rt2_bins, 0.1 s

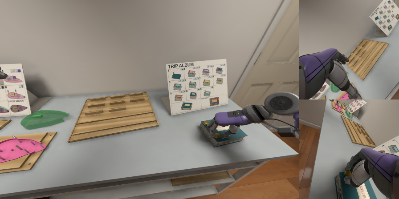R 503 -232 62, 0 -1 -100, 28 96 -1, 14, tips 14 32 123, 23 61 125, 6 62 125, -10 41 58. L 290 380 362, 0 0 -100, -100 0 0, 96, tips 15 12 123, 21 -106 124, 4 -106 125, -13 -107 122. Base. Head 9 36. Camera 188 14 451, 79 13 -59, 16 -99 0

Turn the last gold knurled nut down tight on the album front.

0 128 128 128 128 127 95 255 128 130 127 128 127 128 128 127 128 128 128 128 128 128 128 128 128 128 0 128 128 128 128 128 128 128 128 128 128 128 128 128 128 128 128 128
